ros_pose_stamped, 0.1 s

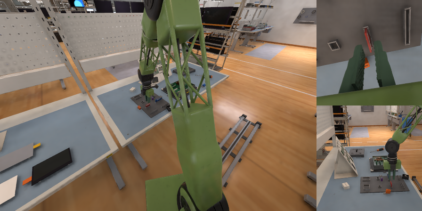R 695 156 62, 0 0 -100, -86 -51 0, 18. Base. Camera 23 181 618, 74 -12 -66, -16 -99 0
pose: {position: {x: 0.6953, y: 0.1563, z: 0.0618}, orientation: {x: 0.870, y: -0.494, z: 0.000, w: 0.001}}
gripper: {position: 0.0180}
base: {forward: 0.0000, left: 0.0000, turn_left: 0.000}

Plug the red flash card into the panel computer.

pose: {position: {x: 0.6956, y: 0.1568, z: 0.0550}, orientation: {x: 0.869, y: -0.495, z: 0.000, w: 0.001}}
base: {forward: 0.0000, left: 0.0002, turn_left: 0.000}
